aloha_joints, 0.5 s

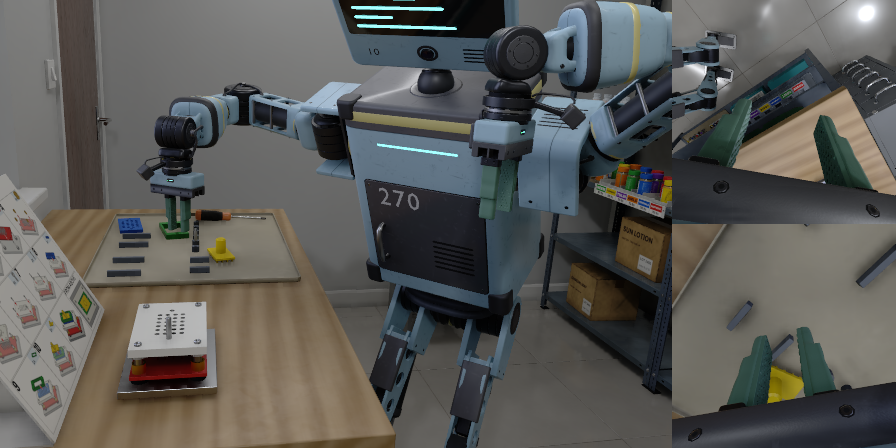R joints 88 105 -71 125 -87 83 9, 295 -502 104, -1 1 -100, 20 -98 -1, 23. L joints -5 133 49 119 -52 82 144, 381 246 295, 1 0 -100, 100 -1 1, 56. Torso joints 443. Base. Camera 1220 533 491, -80 -53 -26, -56 83 5
[-0.090, 2.315, 0.852, 2.084, -0.907, 1.435, 2.507, 0.50, 1.530, 1.839, -1.244, 2.178, -1.522, 1.440, 0.155, 0.21, 0.443, 0.000, 0.000, 0.000]

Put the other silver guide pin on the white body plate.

[-0.091, 2.316, 0.851, 2.083, -0.907, 1.434, 2.507, 0.50, 1.573, 2.171, -1.447, 2.145, -1.490, 1.298, -0.232, 0.21, 0.444, 0.000, 0.000, 0.000]
